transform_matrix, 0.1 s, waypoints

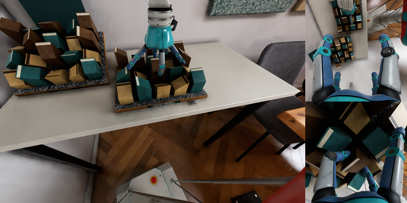R 438 -171 85, 1 0 -100, -98 19 -1, 43, tips 0 -27 123, 94 0 111, 0 29 123, -98 0 107. L 449 14 516, 0 0 -100, -89 -45 0, 126, tips 0 73 123, 73 0 123, 0 -73 123, -73 0 123. Base. Head -23 50. Camera 148 -30 283, 59 -25 -77, -39 -92 0
right matrix: -0.194 -0.981 0.007 0.438 -0.981 0.194 -0.002 -0.171 0.001 -0.007 -1.000 0.085; gripper: 0.043; thumb: 0.000 -0.027 0.123; index: 0.094 0.000 0.111; middle: 0.000 0.029 0.123; ring: -0.098 0.000 0.107
left matrix: 0.451 -0.892 0.001 0.449 -0.892 -0.451 -0.001 0.014 0.001 0.000 -1.000 0.516; gripper: 0.126; thumb: 0.000 0.073 0.123; index: 0.073 0.000 0.123; middle: 0.000 -0.073 0.123; ring: -0.073 0.000 0.123
base: 0.000 0.000 0.000
head: -0.397 0.871

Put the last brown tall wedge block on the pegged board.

right matrix: -0.186 -0.983 0.008 0.441 -0.983 0.186 -0.006 -0.180 0.005 -0.009 -1.000 0.112; gripper: 0.059; thumb: 0.000 -0.040 0.123; index: 0.095 0.000 0.110; middle: 0.000 0.041 0.123; ring: -0.100 0.000 0.105
left matrix: 0.453 -0.891 0.000 0.449 -0.891 -0.453 -0.001 0.014 0.001 0.000 -1.000 0.516
head: -0.396 0.870
